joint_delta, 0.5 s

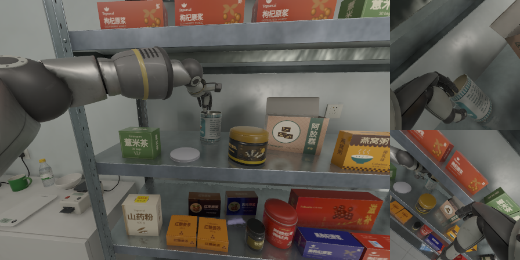R joints -2 141 58 71 124 -105 26, 339 -269 377, 0 0 -100, 100 0 0, 81, tips 13 -10 103, 18 89 104, 3 90 105, -11 90 102, -24 88 86. L joints 126 19 -105 74 79 -51 51, 679 2 157, 40 -10 -91, -88 23 -42, 36, tips 13 -15 104, 18 -64 105, 3 -64 105, -10 -64 102, -23 -66 92. Torso joints 359. Camera 136 8 213, 97 8 -25, 8 -100 0

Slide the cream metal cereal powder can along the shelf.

R499500500499500500500500 L477473506442505511470500t500500500i500500500m500500500r500500500l500500500
